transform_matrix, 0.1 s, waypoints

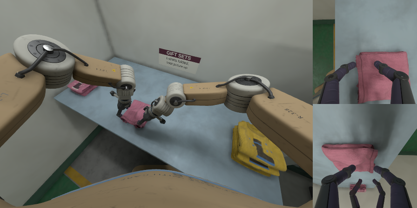R 408 84 90, 26 48 -84, -87 48 0, 44, tips 0 -31 146, 0 30 147. L 455 201 85, 14 28 -95, 90 -44 0, 44, tips 0 31 146, 0 -30 146. Base. Head 0 52. Camera 94 1 624, 61 0 -79, 0 -100 0
right matrix: -0.407 -0.875 0.263 0.408 -0.731 0.484 0.481 0.084 -0.548 0.003 -0.836 0.090; gripper: 0.044; thumb: 0.000 -0.031 0.146; index: 0.000 0.030 0.147
left matrix: 0.422 0.896 0.137 0.455 0.852 -0.444 0.277 0.201 0.309 0.000 -0.951 0.085; gripper: 0.044; thumb: 0.000 0.031 0.146; index: 0.000 -0.030 0.146
base: 0.000 0.000 0.000
head: 0.002 0.908

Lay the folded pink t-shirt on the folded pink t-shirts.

right matrix: -0.402 -0.877 0.265 0.406 -0.729 0.481 0.488 0.091 -0.555 0.003 -0.832 0.081; index: 0.000 0.030 0.146
left matrix: 0.421 0.896 0.139 0.456 0.853 -0.444 0.276 0.201 0.309 0.002 -0.951 0.078; thumb: 0.000 0.030 0.146
